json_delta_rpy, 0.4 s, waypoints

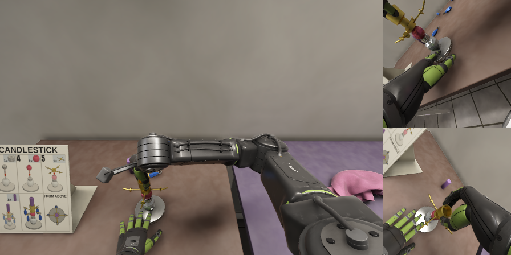R 477 -146 162, 1 0 -100, 100 -7 1, 28, tips 14 26 124, 23 68 125, 6 69 125, -10 41 57, -22 41 52. L 375 -67 -11, 10 4 -99, -87 48 -6, 49, tips 69 -88 87, 34 -147 92, 6 -157 97, -23 -148 93, -49 -123 83. Base. Camera 93 -53 624, 66 -48 -58, -59 -81 0

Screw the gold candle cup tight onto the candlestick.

{"right": {"position": {"x": -0.9, "y": 0.4, "z": -0.1}, "rotation": {"roll": -0.4, "pitch": 0.2, "yaw": 0.4}, "grip": 0.37, "thumb": {"thumb_x": 0.3, "thumb_y": -4.8, "thumb_z": 0.0}, "index": {"index_x": 0.4, "index_y": 4.6, "index_z": 0.1}, "middle": {"middle_x": 0.0, "middle_y": 4.8, "middle_z": 0.4}, "ring": {"ring_x": 0.7, "ring_y": -0.4, "ring_z": 0.5}, "little": {"little_x": 0.7, "little_y": -0.8, "little_z": 0.5}}, "left": {"position": {"x": -4.4, "y": 3.1, "z": -7.3}, "rotation": {"roll": 1.7, "pitch": 2.9, "yaw": 0.2}, "grip": 0.36, "thumb": {"thumb_x": 0.0, "thumb_y": 0.0, "thumb_z": 0.3}, "index": {"index_x": -0.2, "index_y": 0.7, "index_z": 1.5}, "middle": {"middle_x": 3.0, "middle_y": 14.0, "middle_z": 16.0}, "ring": {"ring_x": -0.1, "ring_y": -0.1, "ring_z": -0.2}, "little": {"little_x": -0.1, "little_y": 0.2, "little_z": -0.6}}, "base": {"forward": 0.5, "left": 0.3, "turn_left": 0.0}}
